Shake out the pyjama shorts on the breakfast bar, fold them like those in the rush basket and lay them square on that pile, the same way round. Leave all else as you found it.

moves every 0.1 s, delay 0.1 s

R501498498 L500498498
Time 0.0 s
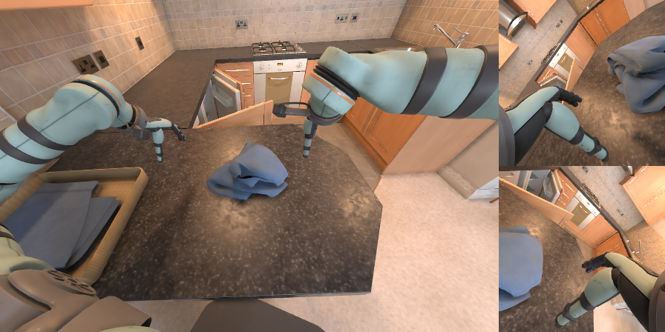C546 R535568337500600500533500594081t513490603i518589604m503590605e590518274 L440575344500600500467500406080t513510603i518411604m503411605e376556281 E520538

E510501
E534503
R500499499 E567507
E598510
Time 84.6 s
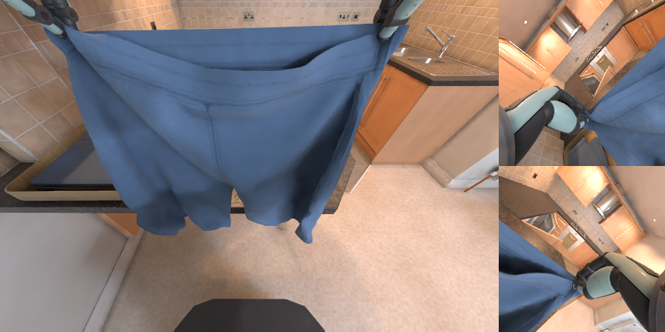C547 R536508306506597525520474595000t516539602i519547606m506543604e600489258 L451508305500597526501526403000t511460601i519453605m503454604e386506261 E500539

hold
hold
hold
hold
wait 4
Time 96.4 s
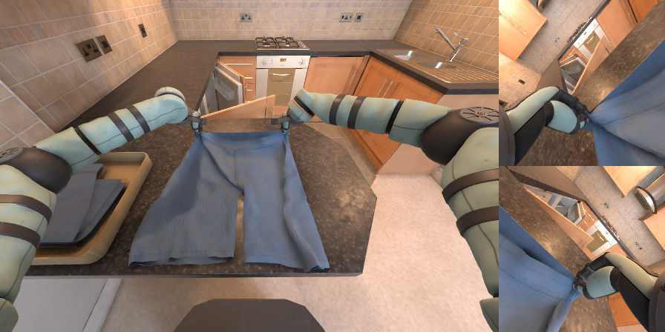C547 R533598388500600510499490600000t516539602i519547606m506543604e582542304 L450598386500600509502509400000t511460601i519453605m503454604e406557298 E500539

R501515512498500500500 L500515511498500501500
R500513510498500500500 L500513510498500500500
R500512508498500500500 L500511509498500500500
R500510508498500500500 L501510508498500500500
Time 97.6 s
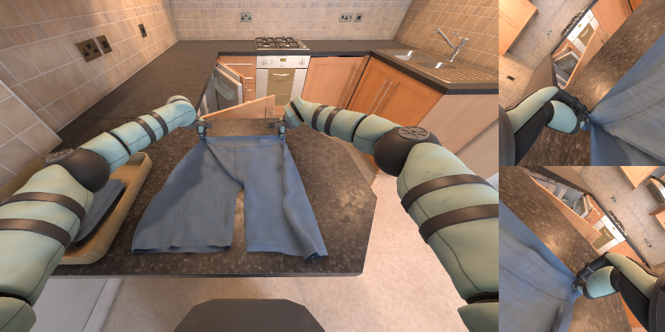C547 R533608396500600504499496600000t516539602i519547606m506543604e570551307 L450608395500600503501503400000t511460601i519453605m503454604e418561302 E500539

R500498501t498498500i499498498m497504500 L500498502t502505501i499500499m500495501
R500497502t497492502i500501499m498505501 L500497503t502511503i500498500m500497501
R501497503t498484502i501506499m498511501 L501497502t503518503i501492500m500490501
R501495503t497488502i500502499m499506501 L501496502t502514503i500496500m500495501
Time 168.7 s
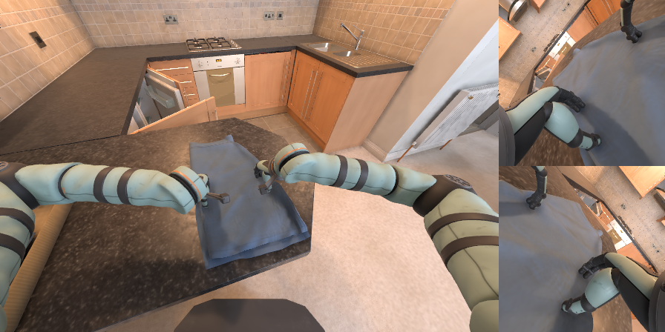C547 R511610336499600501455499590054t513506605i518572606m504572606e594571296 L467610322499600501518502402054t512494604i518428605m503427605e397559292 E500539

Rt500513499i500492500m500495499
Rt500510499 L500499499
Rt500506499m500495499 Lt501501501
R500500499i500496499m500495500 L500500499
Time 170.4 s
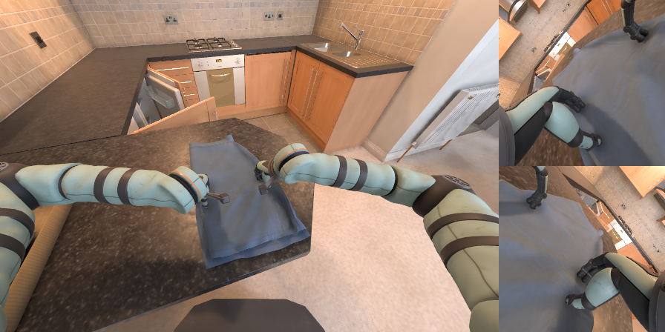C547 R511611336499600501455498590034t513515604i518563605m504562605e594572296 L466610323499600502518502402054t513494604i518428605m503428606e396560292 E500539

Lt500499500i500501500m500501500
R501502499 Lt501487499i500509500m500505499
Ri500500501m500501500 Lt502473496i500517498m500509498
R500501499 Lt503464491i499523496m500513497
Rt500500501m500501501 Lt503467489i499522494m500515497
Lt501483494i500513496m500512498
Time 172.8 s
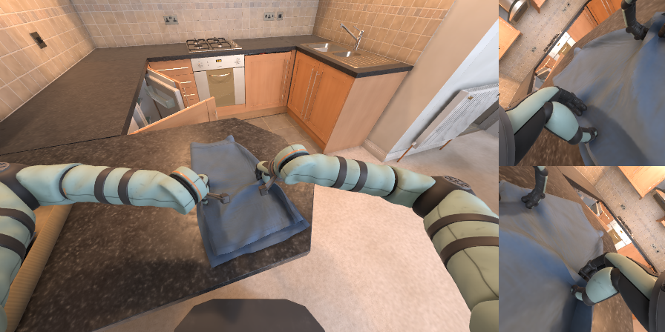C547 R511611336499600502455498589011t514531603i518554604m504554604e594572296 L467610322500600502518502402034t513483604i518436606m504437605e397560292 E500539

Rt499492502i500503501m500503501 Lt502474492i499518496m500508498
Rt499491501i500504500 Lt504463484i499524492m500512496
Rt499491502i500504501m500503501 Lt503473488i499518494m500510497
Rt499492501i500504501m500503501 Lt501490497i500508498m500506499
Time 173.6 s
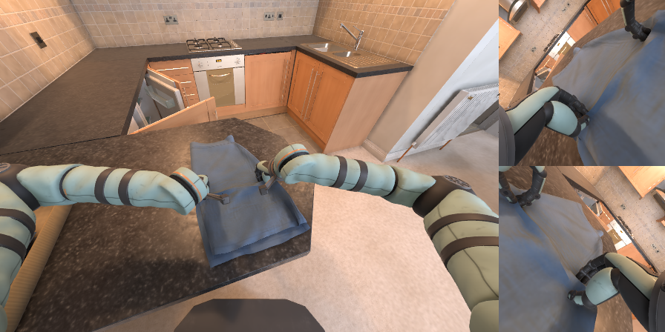C547 R511611336499600501455498589024t513521604i518558605m504558605e594572297 L466611322499600502518502402001t514462600i517451603m504447604e397560292 E500539

Rt499495500 Lt499505503i500498501
R500501499 Lt500505502
Rt500502500i500497500m500497500
R500502499t501513497i500492498m500497499 Lt500507502i500496501m500499501
Rt503527491i500484495m500492497 L500501498t499510502i501494502m500497501
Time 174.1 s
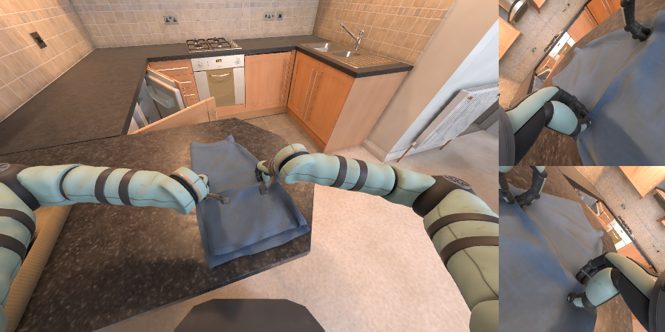C547 R511611336499600501455498590025t512520604i518557605m504558605e594572296 L466611323499600502518502402002t513465602i517451604m504448604e396560292 E500539

Rt505537483i499478491m500489496 Lt499511502m500496501
Rt504528486 Lt499511502i501494502
Rt502519491i499484494 Lt500511502i500493501m500497501
R501502500t503521488i501481492m501492497 Lt500504501i500497501m500498501
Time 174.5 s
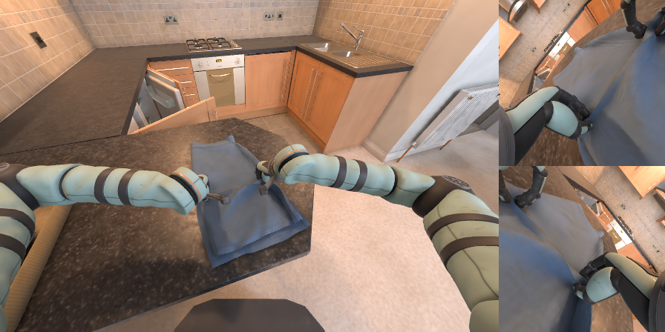C547 R511611336499600501455498589003t513536600i516552603m503552603e594572296 L467611322499600502518502402010t513470603i518449605m504446604e397560292 E500539

Rt504522488i501480492m501491497 L500502500500500500500t500495499i500503499m500502500
Rt503521489 L500501500t501484495i500511497m500505498
Rt502519491i498483494 Lt503475489i499517493m500508497
Rt502525486i493482492m500490496 Lt504472485i499519491m500510496
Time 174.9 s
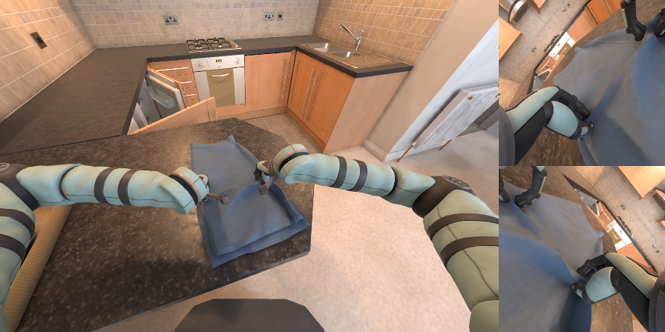C547 R511611336499600502455498590002t516535601i525549604m504551604e594572296 L466611322500600502518502402001t513465602i518453603m504449604e396560292 E500539

Rt502527485i493481491m500489496 L500501499t504475485i499518491m500509496
Ri498478490 Lm500508497
Lt504475485i500519491
R501502499 Lt504476486m501508497
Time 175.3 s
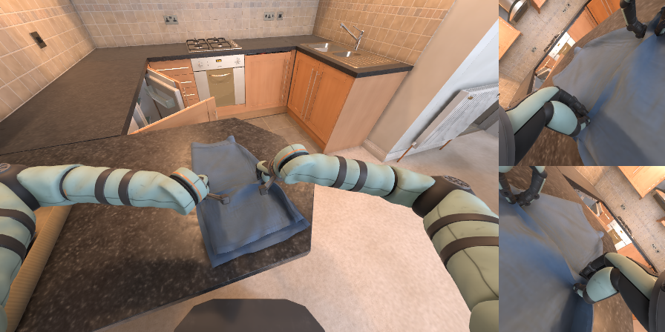C547 R511611336499600502455498589002t513536602i517550604m505550604e594572296 L467611323500600502518502402000t513462601i517453603m503452603e397560292 E500539

L500501499t504478488i500518492
Rt504527484i499477489m499489495 Lt504475485i500520490m501509497
R501502499 Lt504474484i500521489m501509496
Ri499477489m499488495
R501501499t504528483 Lt504473483m500510495
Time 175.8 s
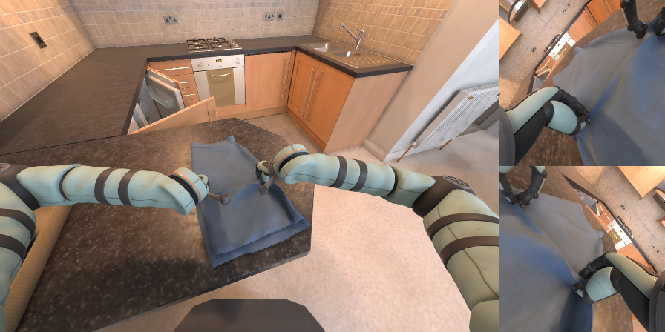C547 R511611336499600502455498589001t513536602i516550605m503549604e594572296 L467611323500600502518502402000t514462601i517454604m504452604e397560292 E500539

hold
Ri500476488
Rt505529483
Li499521489
hold
Rm502488495 Li499522489
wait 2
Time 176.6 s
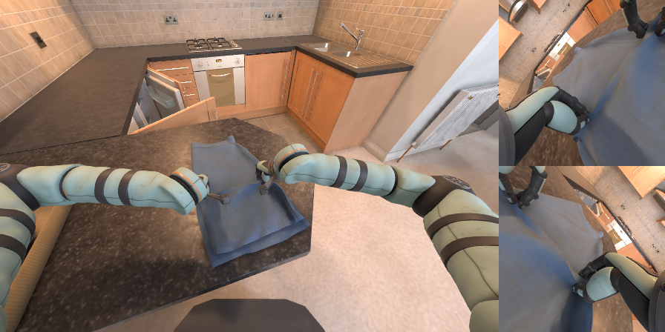C547 R511610336499600502455498589001t513536602i517550605m503549605e594572296 L467611323500600502518502402000t513460601i517454604m502453603e397560292 E500539

R501502499m501488494 Li499522488
Lm502510496
Lt505474483
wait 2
Lm500510495
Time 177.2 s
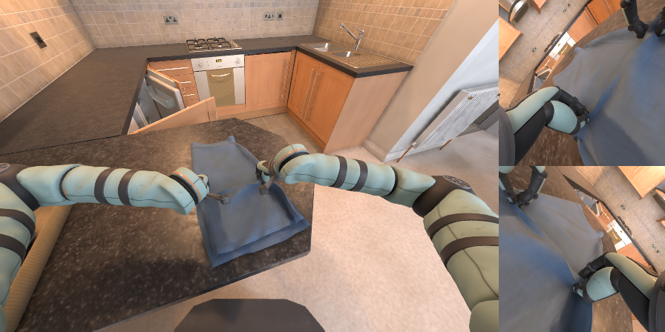C547 R511610336499600502455498589001t513536602i517550605m504549605e594572296 L467611323500600502518502402000t513460601i518454605m504453604e397560292 E500539

Lt505473483
hold
hold
Li498523487m502510495
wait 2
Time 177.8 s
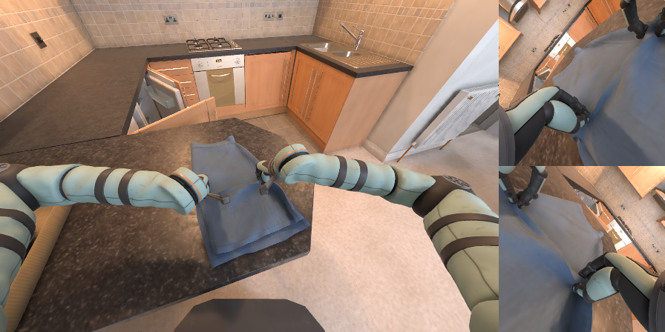C547 R511610336499600502455498589001t513536602i517550605m504549605e594572296 L467611323500600502518502402000t513459601i518454605m504453604e397560292 E500539

hold
Lm500511494
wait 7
R501498499500501500500 L500499499
R501495499500502500500 L500495499499499500500
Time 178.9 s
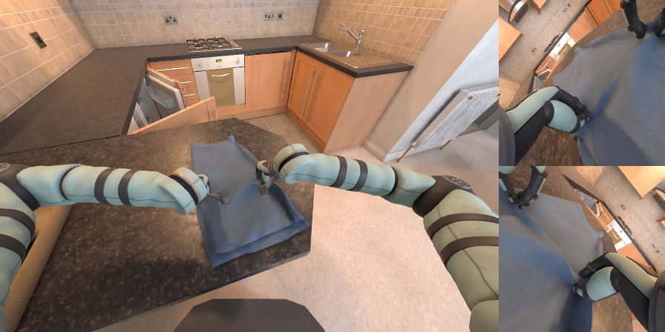C547 R511610336499600502456498590001t513536602i517550605m504549605e594572296 L467611323500600502518502402000t513459601i519454605m503454604e396560292 E500539

R501492499 L500491499500498500500
R500488499500502499500 L500488498500498500500
R500486499i499475488 L500487498
R500486499500502500500t505530482 L500485499500498500500i497524487
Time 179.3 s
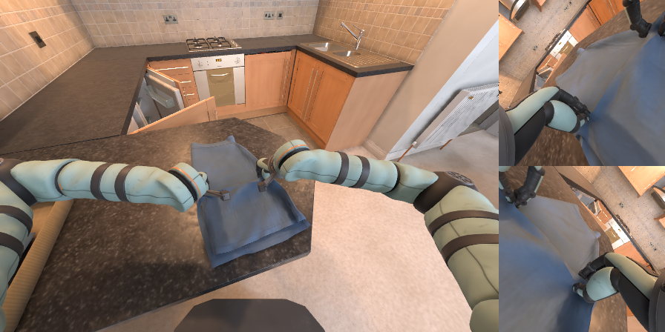C547 R511606336500600501458499591001t513535602i517550605m504549605e594569297 L467606322500600501520501402000t513458601i519454605m503455604e397556292 E500539

R501485499502502501500 L500484499502498501500
R501484499503502501500m500487494 L500483499503498501500
R500482499504501501500 L501483499503498501500t505474483
R500482500504501502500t504531481i498475487 L501482499504499501500
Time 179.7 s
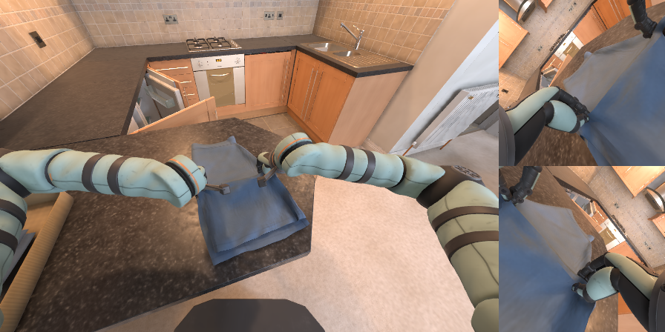C547 R511599336498600506461494592001t514535603i518549605m502548605e594565298 L466600322499600505523505403000t513458601i518454605m503455604e398551293 E500539

R500483500504501502500 L500482500504499501500
R499483500504502501500 L499483500504499501500m501510495
R499484501503502501500 L499484500504499501500i497525486
R499485501503501502500 L500486500504498501500
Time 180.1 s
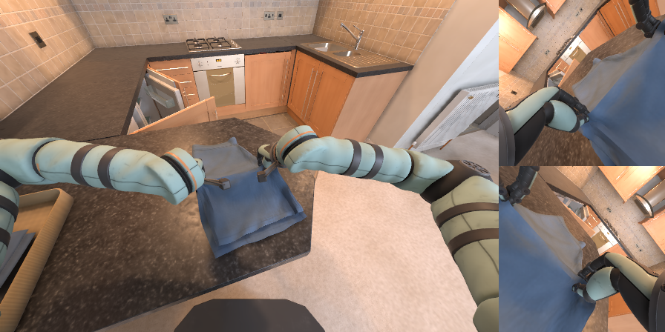C547 R510593337496599511463488592001t513535603i517549606m501548605e594562298 L466593323497599511524511404000t512458601i518454605m501456604e398545293 E500539

R500487501503501501500 L500487501503498501500m503510495
R500488500503501501500 L500488500502499501500t505474482
R500489500503501501500 L500489500503499501500
R500491500 L500491500
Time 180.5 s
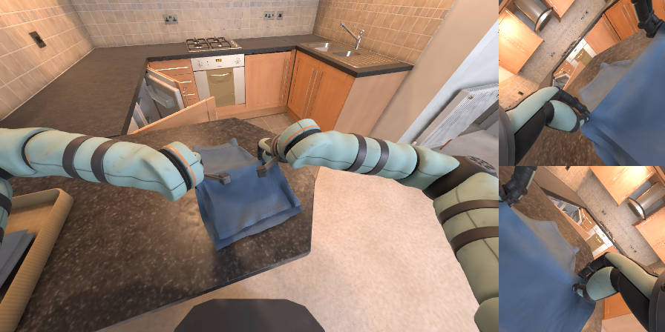C547 R510588338495599515464484592001t513535603i517549606m501548605e594560299 L466588324496599516526516405000t512458601i519455605m501456604e400541294 E500539

R500494500 L500494499501500500500t506473482
hold
hold
Li497525486
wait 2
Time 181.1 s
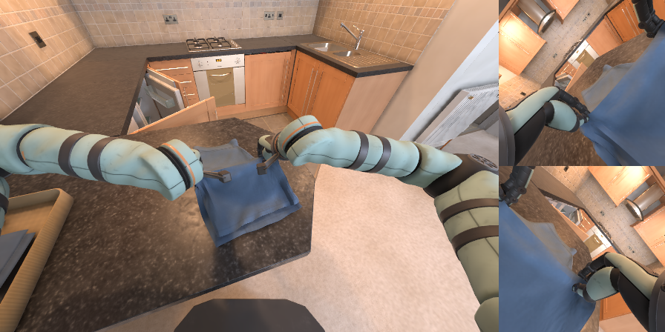C547 R510587338495599516465483592001t513535603i517549606m501548605e594559299 L466587324496599516526517405000t512457601i518454606m501456604e400540294 E500539

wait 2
R500493500502500501500 L500492500502500501500
R499487501504501502500 L499486501504501501500
R499485502504501502500 L499484502504501501500
R499485502504501501500 L499484502504501501500
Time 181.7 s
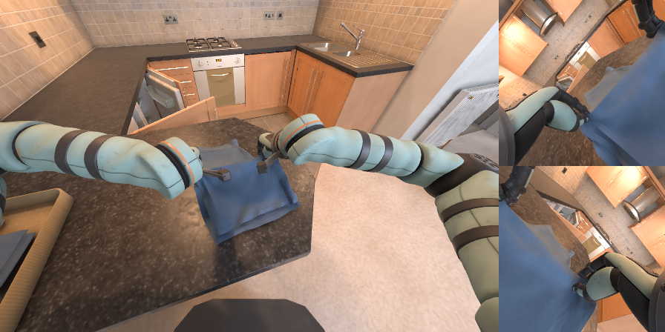C547 R510584339493598519466479592001t513535603i517549606m501548605e594558299 L466583325495598520525520405000t512457601i518454606m501456604e399538293 E500539

R499484503505501501500 L498483502505501501500
R498482503506501502500 L498481503506502501500
R498481503506501502500 L498480504506502501500e497499497
R498480503506501502500 L498479503506501502500
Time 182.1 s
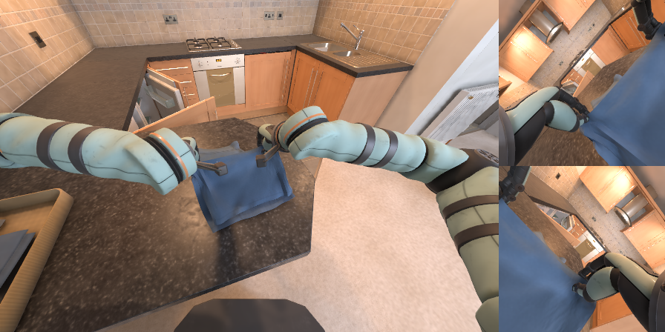C547 R509577341491596527467472590001t513535603i517550606m501548605e594556299 L465576327494596527522528407000t512458601i518455605m501456604e398535291 E500539

R498479504506501502500 L498477503506501502500
R498478504507501502500 L498476504507502501500
R498476504507501502500 L498475505508502501500
R498475504508501503500 L497475505508502502500
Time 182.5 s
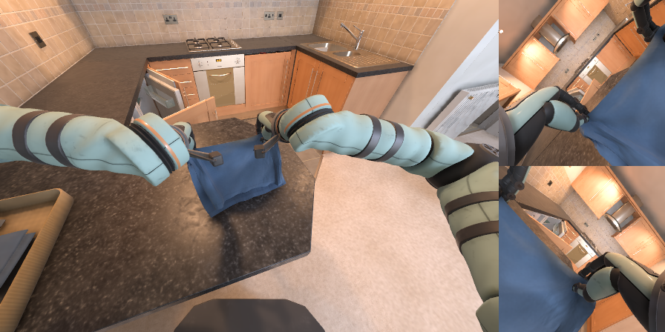C547 R508568343488593536470462588001t513536603i517550606m501548605e593553300 L464566329493593537520537409000t512458601i518455605m501456604e396532290 E500539

R498475504508502503500t505531481i499474486 L497474506508502502500i497525486
R498475505509502503500m503487493 L497474506509502502500
R497475505510502503500 L497474506510502502500
R497475505511502503500 L497474506511502502500m503511494
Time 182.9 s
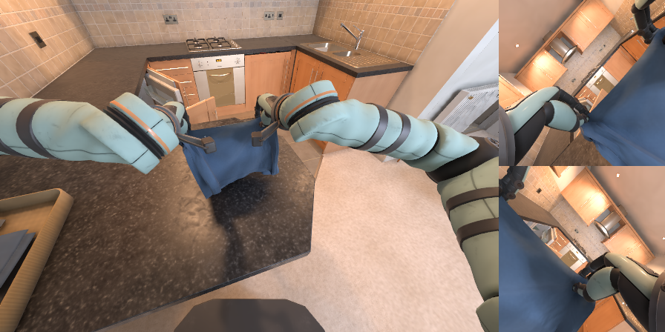C547 R507557347485587547474450583001t513536603i517550606m503549605e591551301 L462555333491587548515549414000t512458602i519455605m501456604e395530287 E500539

R497475504511502503500 L497474506512502501500
R497476504511502503500 L497476506512501501500
R498478504511502503500 L497477505511501501500
R498479504511502503500 L497478505510502502500
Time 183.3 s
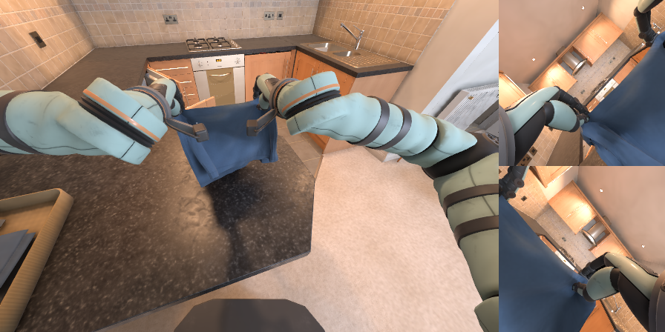C547 R505547350483577561479437574001t514536602i518550606m505549606e589550302 L461545337491577563512563424000t512458602i519455605m502456604e393530286 E500539

R498480503510501502500 L498480505510502502500t506472481
R498481503509501502500 L498481505510501501500
R498482503508502503500 L498483505509501501500
R498484502508502502500 L498485504507501501500
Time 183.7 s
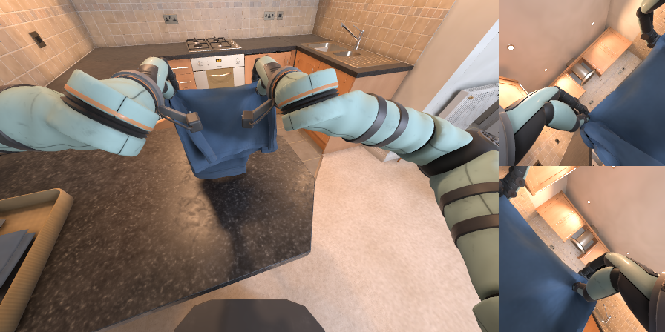C547 R504539352482567572483426565001t514536602i518550606m505549606e587549303 L459536340491567573509574433000t512458602i519455605m502456604e391531284 E500539

R498485502507501502500e498496501 L498485504507501501500
R498486502506501502500 L498486503507501501500
R499487501506501502500 L498487503507501501500
R499488501506501501500 L498488502506501501500
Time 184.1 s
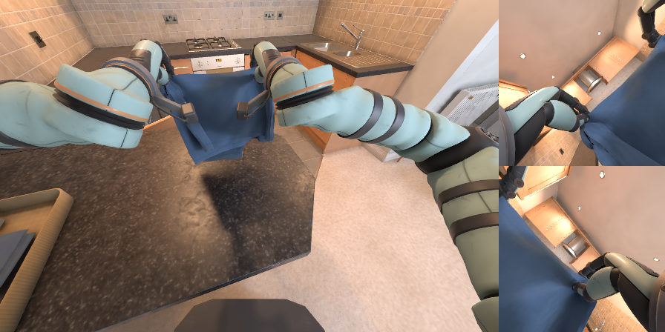C547 R503532354482560578486420558001t514536602i518550606m505549606e586548303 L458530343491560580507580441000t512458602i519455605m502456604e390531283 E500539

R500492500 L499492501
L501496499501500500500
R501498498501500501500
L501498498
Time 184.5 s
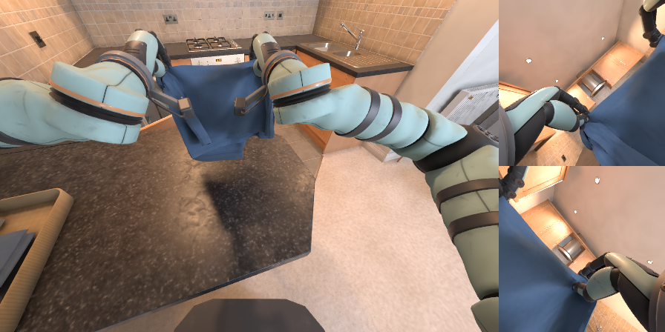C547 R503530355482556581487417555001t514536602i518550606m505549606e585548303 L458528344491556582506583444000t512458602i519455605m502456604e390531283 E500539

hold
hold
hold
hold
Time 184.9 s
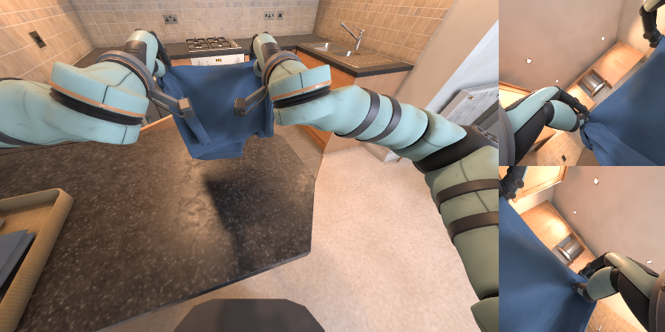C547 R503530354482556581487417554001t514536602i518550606m505549606e585548303 L458528344491556582506583444000t512458602i519455605m502456604e389531283 E500539

hold
hold
hold
hold
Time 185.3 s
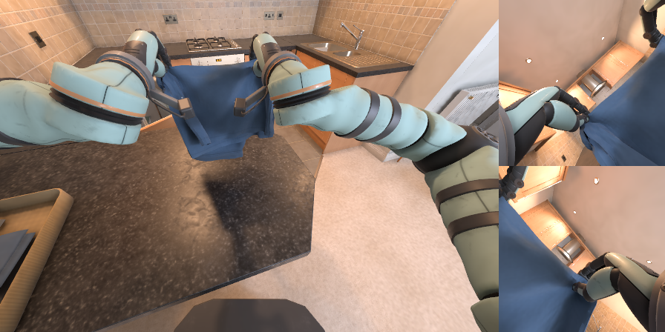C547 R503530354482556581487417554001t514536602i518550606m505549606e585548303 L458528344491556582506583444000t512458602i519455605m502456604e389531283 E500539

hold
hold
hold
hold
